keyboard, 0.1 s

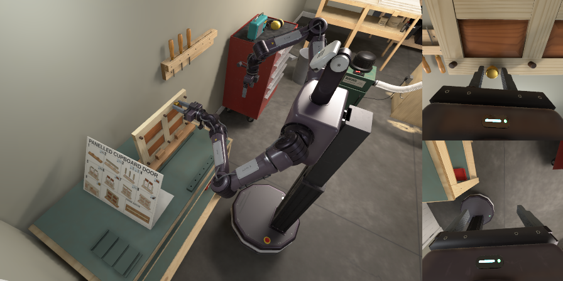R 270 818 1109, 0 100 0, 50 0 87, 110. L -138 760 879, -87 -1 49, -49 -8 -87, 39. Base. Camera 1050, 4 76 64, 100 -5 0

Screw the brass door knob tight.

L> x16
